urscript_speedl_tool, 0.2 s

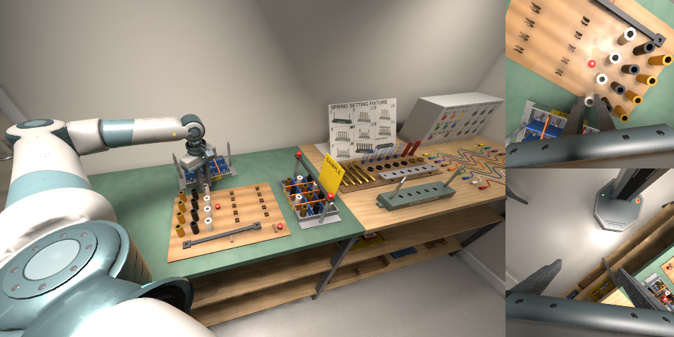R 454 274 60, 0 100 0, -80 0 60, 128. L -194 529 541, 0 100 0, -61 0 -79, 23. Base. Head 37 39. Camera 603, 0 63 78, 100 0 0

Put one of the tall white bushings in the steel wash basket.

speedl(in_tool([0.000, 0.000, 0.000, 0.00, 0.00, 0.00]), a=5) # right
rq_move(0) # right
speedl(in_tool([-0.054, -0.080, -0.134, 0.00, 0.00, 0.00]), a=5) # left
rq_move(230) # left
set_base([0.000, 0.000, 0.00])
set_head([0.00, 0.00])
